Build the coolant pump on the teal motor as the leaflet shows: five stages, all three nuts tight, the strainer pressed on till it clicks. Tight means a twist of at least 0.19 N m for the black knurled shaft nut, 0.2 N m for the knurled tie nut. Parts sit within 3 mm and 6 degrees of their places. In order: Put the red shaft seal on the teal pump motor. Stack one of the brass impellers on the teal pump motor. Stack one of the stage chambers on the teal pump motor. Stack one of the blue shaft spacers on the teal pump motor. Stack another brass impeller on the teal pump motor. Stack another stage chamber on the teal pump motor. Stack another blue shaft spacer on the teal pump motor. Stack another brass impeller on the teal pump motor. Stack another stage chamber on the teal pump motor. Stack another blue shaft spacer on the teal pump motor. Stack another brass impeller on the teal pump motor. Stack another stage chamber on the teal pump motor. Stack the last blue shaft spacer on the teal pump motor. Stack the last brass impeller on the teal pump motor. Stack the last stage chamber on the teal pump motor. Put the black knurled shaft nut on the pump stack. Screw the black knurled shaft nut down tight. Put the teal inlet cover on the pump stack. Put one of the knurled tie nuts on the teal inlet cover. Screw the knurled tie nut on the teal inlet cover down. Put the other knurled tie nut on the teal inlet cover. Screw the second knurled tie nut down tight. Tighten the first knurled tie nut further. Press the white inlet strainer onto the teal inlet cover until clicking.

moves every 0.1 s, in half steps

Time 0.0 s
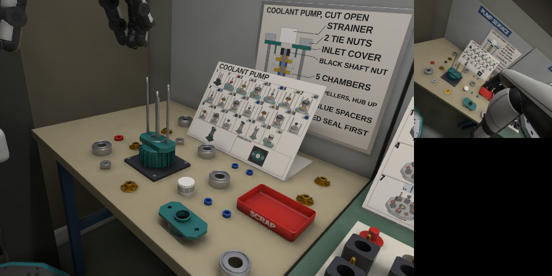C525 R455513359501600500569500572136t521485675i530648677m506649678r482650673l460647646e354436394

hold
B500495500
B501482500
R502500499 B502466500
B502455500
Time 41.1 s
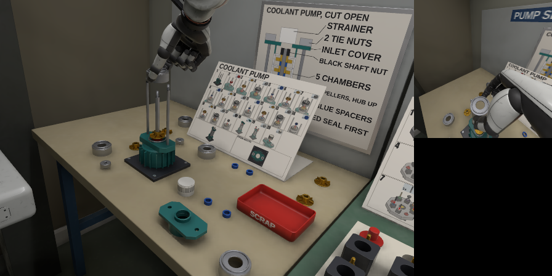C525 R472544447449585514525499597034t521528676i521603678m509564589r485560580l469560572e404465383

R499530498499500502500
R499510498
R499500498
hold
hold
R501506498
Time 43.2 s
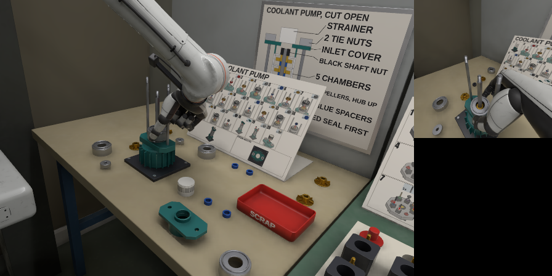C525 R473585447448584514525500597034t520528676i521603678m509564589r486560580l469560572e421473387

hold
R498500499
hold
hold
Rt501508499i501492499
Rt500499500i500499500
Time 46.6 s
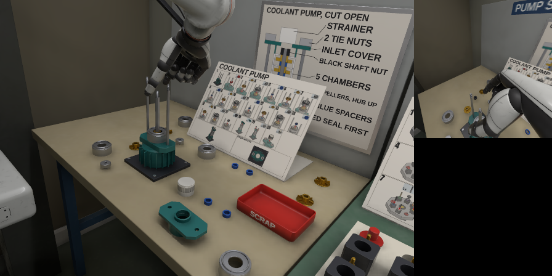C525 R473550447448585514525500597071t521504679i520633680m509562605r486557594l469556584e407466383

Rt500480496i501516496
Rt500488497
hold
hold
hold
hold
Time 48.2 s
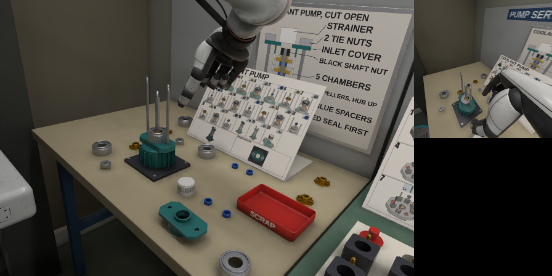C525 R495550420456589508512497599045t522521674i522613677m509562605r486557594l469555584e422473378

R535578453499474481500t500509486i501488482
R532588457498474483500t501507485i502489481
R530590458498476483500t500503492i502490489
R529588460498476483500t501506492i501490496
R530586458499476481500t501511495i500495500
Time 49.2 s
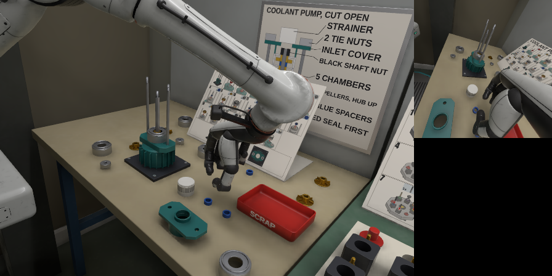C525 R512597400480598495473500596018t524537655i525591656m509562605r486557593l469555584e443492375

R501562498t501506498i500496499m500500499r500500498l501500499
R498542499t501504499i500501500m500500501r500500501l501500500
R498518499t500502500i500501500r500500501
Rl500500501
hold
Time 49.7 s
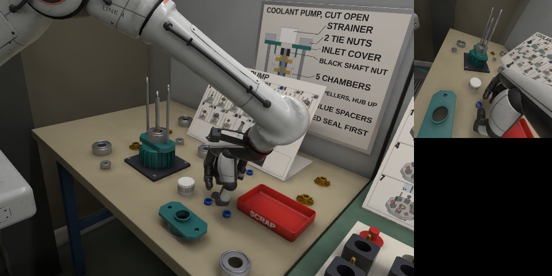C525 R512606400481598494473500596014t524542655i525591656m509561606r486557594l470555584e447496375

hold
hold
hold
R495506505
R491514510
R491522512499502502500
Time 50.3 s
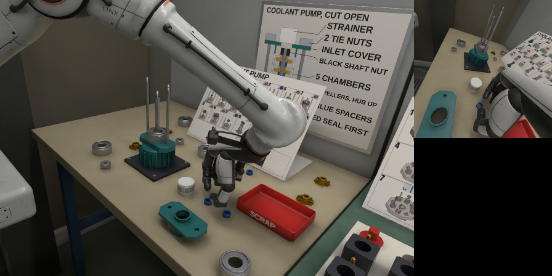C525 R511608401481598494473500596014t524542655i525591656m509561606r486557594l470555585e447496375

R493524511
R496522507
R498516501
R498508499
hold
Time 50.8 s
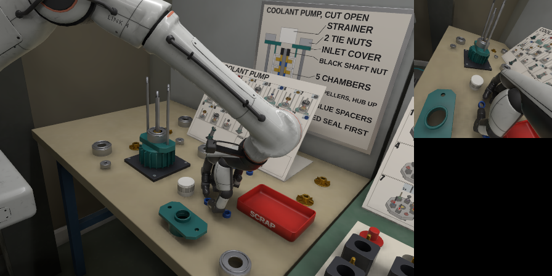C525 R511613402480598494474500596014t524542655i525591656m509561606r486557594l470555585e448498376

hold
Rt500503500i500497500
Rt500505500i500495500
Rt500505500
Ri500495500
Rt500502500i500495500
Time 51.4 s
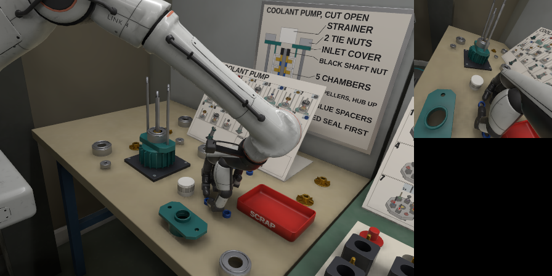C525 R511613402480598494474500596006t524547655i525586657m509561605r486557594l470555585e448498376

Rt500502500i501495500
Rt500503500i501494500
Rt500503500i501494500
Rt500501499i500498499m500501499r500500499
Rt501504497i501497497m500500496r500501497l501500497
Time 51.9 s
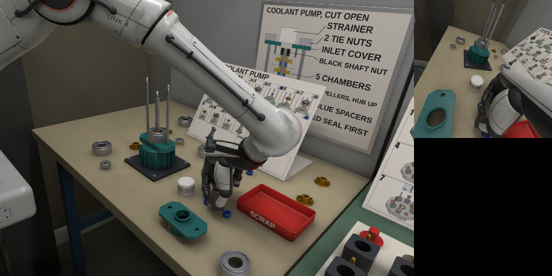C525 R511613402481598494474500596003t524547655i526582657m509562605r486557593l470555584e448498376

Rt501506496i501495496m500500495r500500496l501501496
Rt501506497m500500495r500500496
Rt501507497i501494497m500500495r500500496l501501496
Rm500500496r500500496
Rm500500496r500501496l500501497
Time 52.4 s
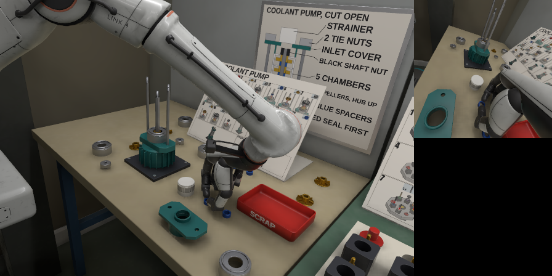C525 R511613402480598494474500596003t524548654i526583657m509562596r486557587l470557578e448498376

R498496499m500500496r500501496l500501497
R498484499m500500496r499501496l500501497
R498468499m500500496r499501496l500501497
R498450499
R498442499m500502498r500502498l500501498
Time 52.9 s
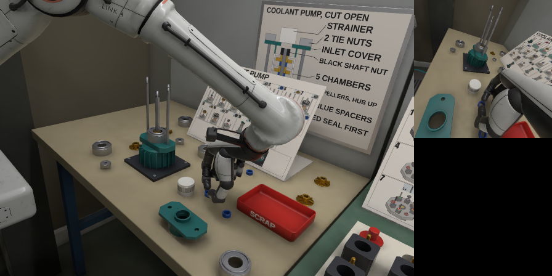C525 R511605402481598495474500596003t524548654i526583657m509562591r486559581l469559574e446495376

R496438499
R498438501
R495438503m500501499r499502499
R492440506
R486436515500504500500
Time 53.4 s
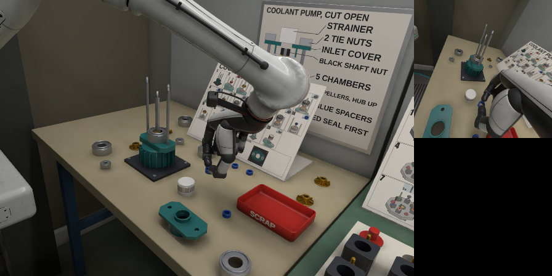C525 R510589403481598495474500597005t524548654i526583657m509564589r485561580l469559573e440489376

R477434525500510500500
R463428540499514502500
R456422550499516502500
R453420554500516500500
R453418552502518501500
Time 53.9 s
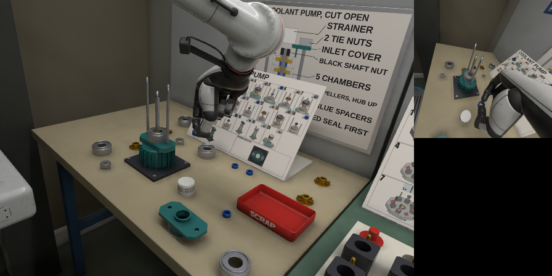C525 R499569415481598497488501599005t524548654i526583657m509564589r485561580l469559573e425475379

R451418551502518501500
R453420552502518501500
R453420554501518502500
R453420552501518502500
R451424553502518501500
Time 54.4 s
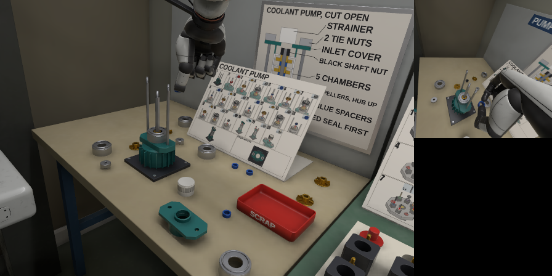C525 R487547430480598501505500600005t524548654i526583657m509564589r485561580l469559573e405465381

R450434555502520501500
R444464564502522501500
R441502567500522500500
R448540556500518500500
R465560538502512499500
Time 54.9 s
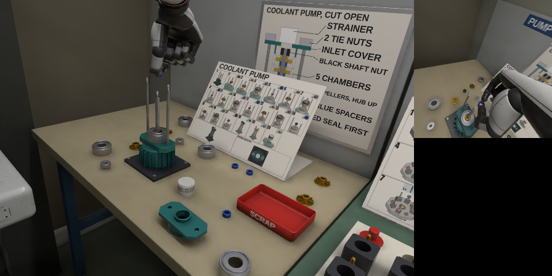C525 R473546446480598504523501597005t524548654i526583657m509564589r485561580l469559573e388461380

R483558516
R495542503502502499500
R501522498
hold
hold
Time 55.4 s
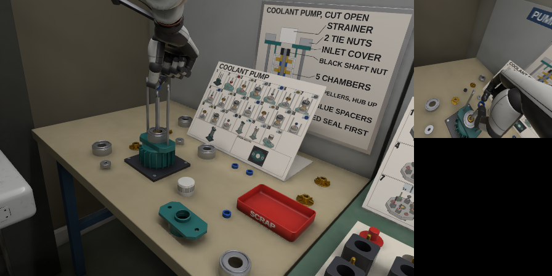C525 R472554448481598505525500597005t524548654i526583657m509564589r485561580l469559573e387461380

R501508496
R502516494
R501522496
R501524498
R501528498
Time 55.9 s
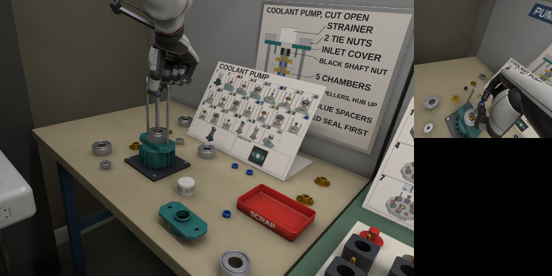C525 R472559447480598505525500597005t524548654i526583657m509564589r485561580l469559573e389461381

R499528498
R501526498502500507500
R501522498505500514500
R502516499506500524500
R502506499508500533500
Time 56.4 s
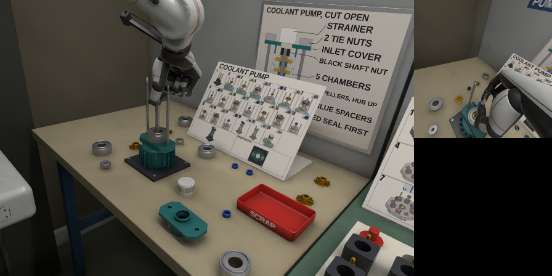C525 R472565447467594509525500597005t524548654i526583657m509564589r485561580l469559573e397463383

R504504499511500536500
R502504499511500536500
R501516498507500529500
R500532500505500522500
R498556499
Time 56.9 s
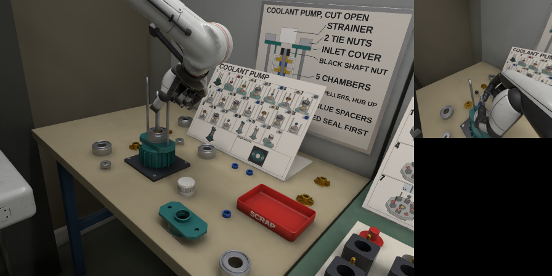C525 R472569448444582515525499597005t524548654i526582657m509564589r485561580l469559573e414469385

R498574499
R496570499500500500500
R496552499t502507497i500495498r500500499
R496536499
R498520499
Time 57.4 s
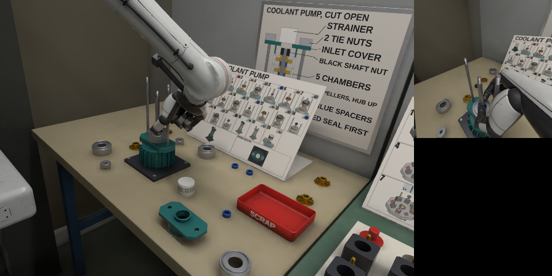C525 R472584447443581515525499597004t525548654i525583657m509564589r485561579l469559572e423474387

R498508499
Rt501506498i501495498
Rt501504499i501497499m500499501
Rt500503499i500497499m500499503r500499502l501499502
Ri500498499
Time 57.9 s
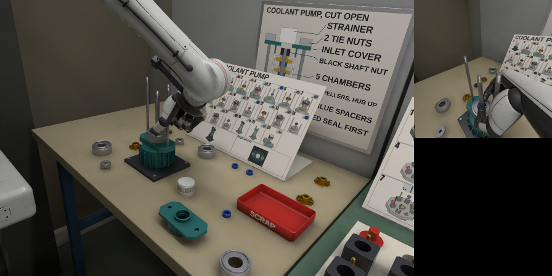C525 R472585447444581515525499597004t525548655i525583657m509563591r486560581l469559573e423475387

Rt500501500i500499500m500501500r500501500l500500501
Rt500499500i500501500m500501498r500501498l500501499
Rt500498500i500502500
Ri500503500
Rt501497500i500503500
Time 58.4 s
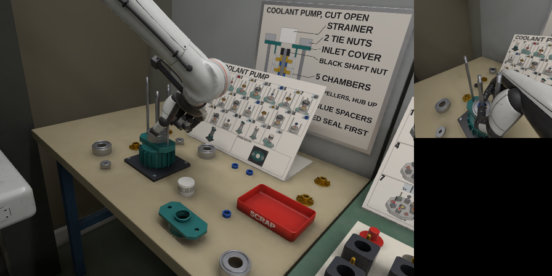C525 R472585448444581515525499597007t525546655i525585657m509564589r486561580l468560573e423474387

Rt500494501i499506500m500499502r500499502l500499501
Rt500493501i499506500m500499507r500498506l500499502
Rt499496500m500497511r500498505l501498504
Ri500502499m500498510r500496506l502497508
Rt500501499m500500507r500497505l501499505
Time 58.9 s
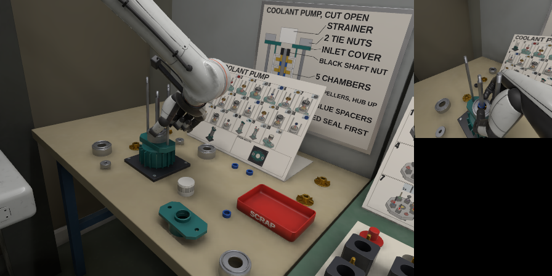C525 R472585448444581515525499597016t524540655i525592656m509561601r486557587l469556580e423474387

Rt500502500m500500503r500498505l500500504
R498496499t500502500m500500503l500500502
R498482499m500500502r500500503l501499504
R498464499i500499500r500501502l501500502
R498434499r500501502l501500502
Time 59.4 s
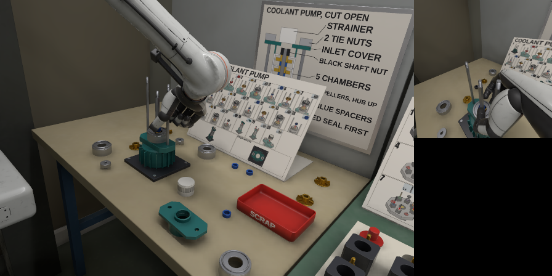C525 R472580448444581515525499597014t525542655i525592656m509561605r486556593l470556584e421473386

R498410499
R498394499r500501501
R498394501
R498400508500496500500
R500410516502490499500
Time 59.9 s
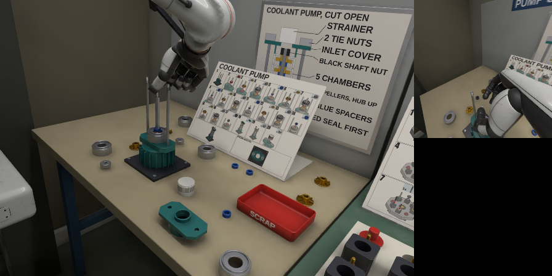C525 R471553449445582515524499597013t525542655i525592656m509561605r486557594l470556585e410467384

R499436535504480493500
R498460553505472489500
R498484564505468489500
R497498565506468487500
R498512555506470487500
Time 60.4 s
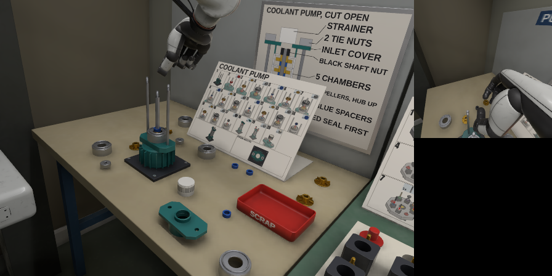C525 R472546463452588504496494600013t525542655i525592656m509561605r486557594l470556585e414470391

R498524547506472487500
R498544547506472487500
R496560555506470485500
R497570559508468486500
R499570560508468486500
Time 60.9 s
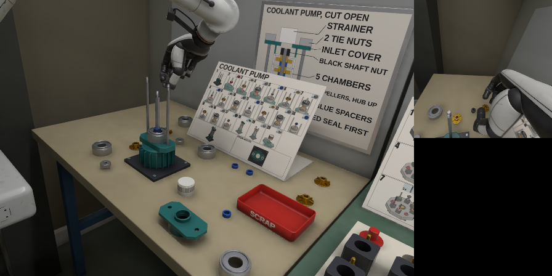C525 R472561477464593496466492594013t525542655i525592656m509561605r486557594l470556585e423478402

R499572560507468483500
R497570559507468483500
R497572559507468483500
R497572559508468484500
R497572557508468484500
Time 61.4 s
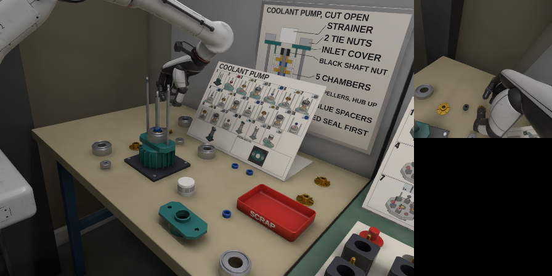C525 R473582494480598492438494578013t525542655i525592656m509561605r486557594l470556585e430491416

R497570557508468484500
R498566553507470483500
R498558547506474485500
R500548533505480489500
R499538520504488493500
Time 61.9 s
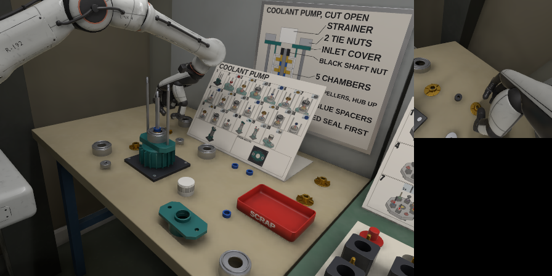C525 R473598507494600492420500560013t525542655i525592656m509561605r486557594l470556585e433506428

R499534510503494495500
R498532506
R500520500
R501504498
hold
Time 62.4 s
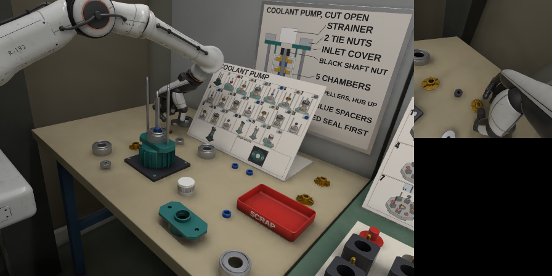C525 R473604508495600493419500559013t525542655i525592656m509561605r486557594l470556585e433509430

hold
R496504501
R493512504502500501500
R491520504
R491524502
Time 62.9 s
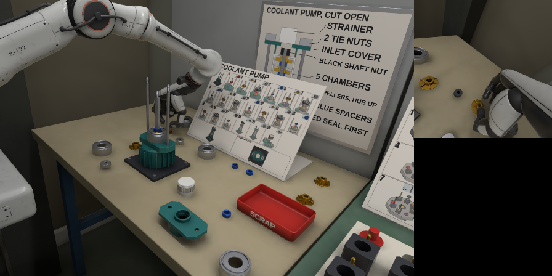C525 R472607509495600494419500559013t525542655i525592656m509561605r486557594l470556585e433510431

R494522500
R498516499
R501508498
hold
hold
hold
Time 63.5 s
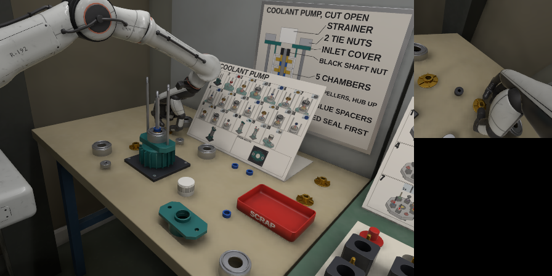C525 R471611509495600494419500559013t525542655i525592656m509561605r486557594l470556585e434511431

hold
Rt500505500i500495500
hold
Ri501495500
Rt500502500i501495500
Rt500502500i501495500
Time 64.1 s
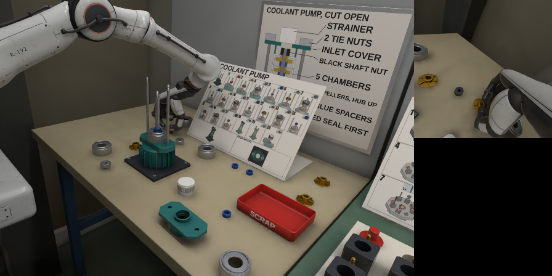C525 R471611509495600494419500559005t525547655i526585657m509561605r486557594l470556585e434511431

Rt500503500i500495500
Rt500503500i499500500
Rt500501499i500498499
Rt501506496i502492496m500500497r500500496l500500497
Rt501511494i502487493m500500495
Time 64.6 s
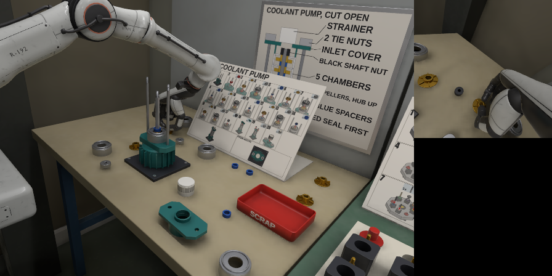C525 R471611509495600494419500559003t525548655i526583657m509562603r486557592l470556583e434511431

R498498499t501513494i502487493r500500496l501500496
Rt501514494i502486493m500500495r500500496l501501496
Ri503486493m500500496r500500496
Rm500500496r500501496l501501497
Rm500500496r500501496l500501497
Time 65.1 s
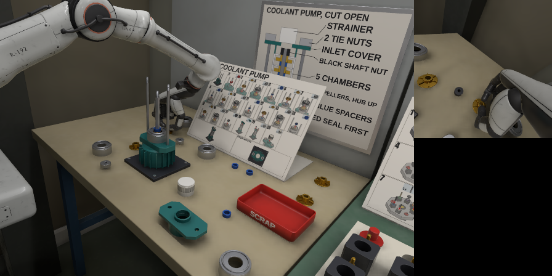C525 R471611509495600494419500559003t524548655i526583657m509562596r486557585l470557578e433511431

R501490498m500500496r500501496l500501497
R501476496m500500496r499501496l500501497
R502460492m500501496l500501497
R504450486
R507448481499506502500t503514493m500502498r500502498l500501498
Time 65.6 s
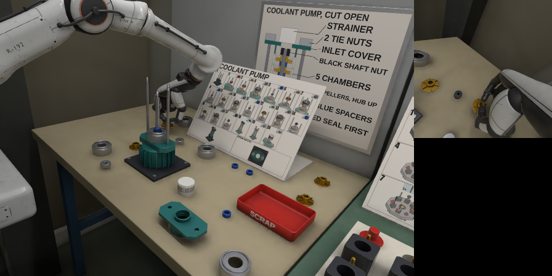C525 R472602508496600495420500559004t524548655i526583657m509563590r486558581l469559573e433507430

R509452473499516502500
R514446462500526500500
R522432450500530500500
R527420439499534502500
R528418435499534502500
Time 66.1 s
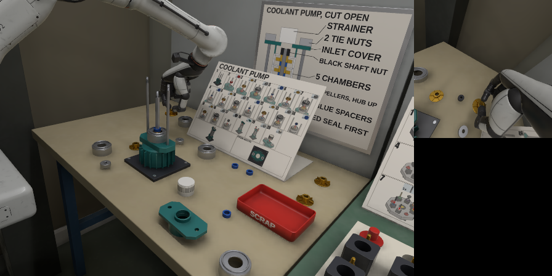C525 R478585495493600496438499579004t524548655i526582657m509564589r486560579l469560572e429491418

R527420437500534500500
R527418437498534499500
R525418436498532499500
R527418437500532500500
R527418437499534502500
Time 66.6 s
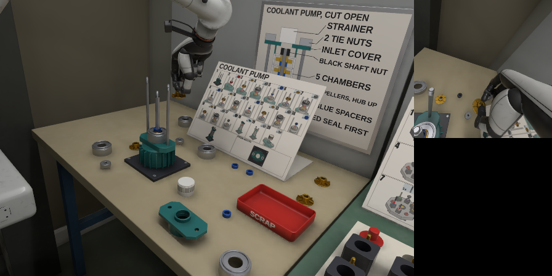C525 R485563478492600499467498594004t525548655i526582657m509564589r486560579l469560572e420476402

R527418437498534501500
R522426442498534499500
R512438447498534499500
R497454448498532499500
R480466443498528499500
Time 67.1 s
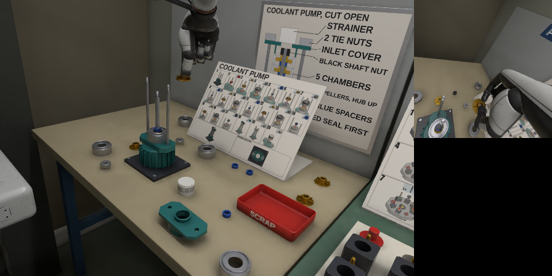C525 R488547463492600501498498600004t525548655i526582657m509564589r486560579l469560572e408467390

R459478437498528499500
R437492434498530499500
R433506441498528499500
R444514454500524500500
R462522471499516502500
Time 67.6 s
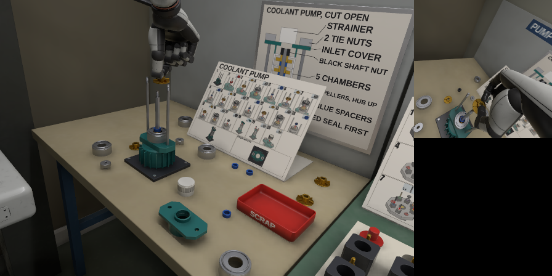C525 R474547448493600504524498597004t525548655i526582657m509564589r486560579l469560572e383460379

R479528484
R493524494
R499512498
hold
hold
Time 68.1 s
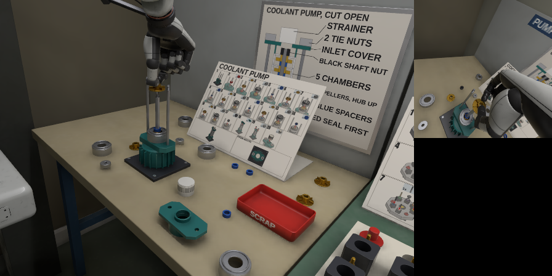C525 R472552447492600504525499597004t525548655i526582657m509564589r486560579l469560572e381460378

R500506500498506499500
R500516500500510500500
R500520500500508500500
R500522500
R500524500
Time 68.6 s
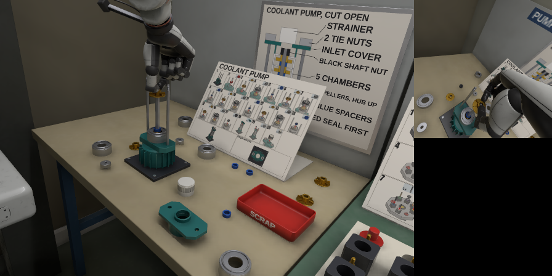C525 R472557447492600503530500595004t525548655i526582657m509564589r486560579l469560572e381460378

R501526498
R501522498504498507500
R501518498506498518500
R502510499507498527500
R504504499508498531500
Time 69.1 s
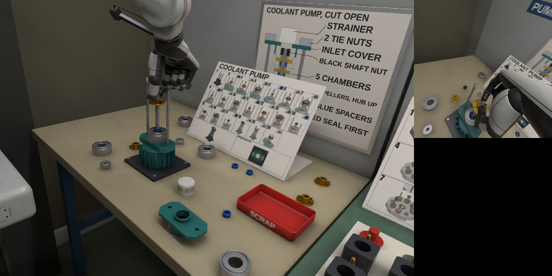C525 R472561447477597507529499596004t524548655i526582657m509564589r486560579l469560572e389461381

R505502497510496534500
R502502499509496536500
R502504499509496536500
R502506499510498534500
R500518500506498524500
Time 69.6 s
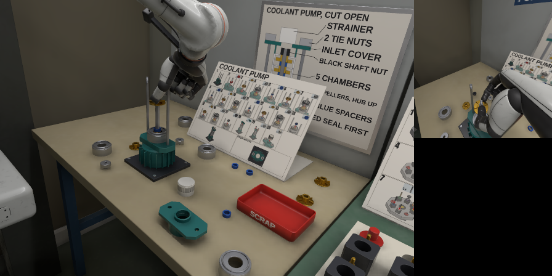C525 R472562447448584514526500597004t524548655i526582657m509564589r486560579l469560572e408467384

R498534499504498516500
R496556499502500509500
R496570499
R496564501500500500500
R496546499
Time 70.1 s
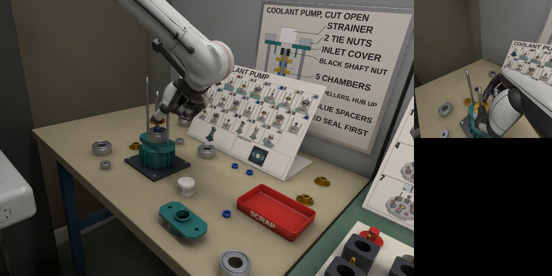C525 R472577447443581515525500597004t524548655i526582657m509564589r486560579l469560572e419472386

R496528499
R496518499
hold
R496502501
hold
hold
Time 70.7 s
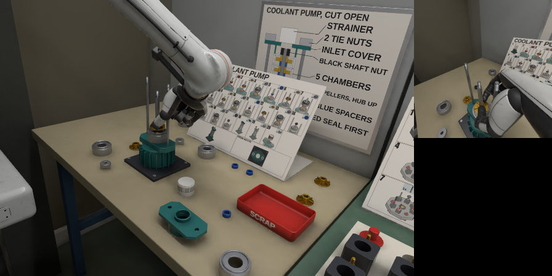C525 R472580447443581515525500597004t524548655i526582657m509564589r486560579l469560572e421473386

R496500499500506500500
R496500499500514500500
R497500497501516498500
R497498497501516498500
R496498499
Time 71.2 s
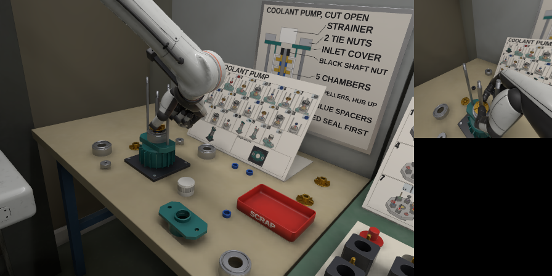C525 R472580447445581521535500594004t524548655i526582657m509564589r486560579l469560572e418471385

hold
hold
Rt502507497i501493497
Rt500501500i500499500
Rt500499500i500501500
Rt500498500i500502500
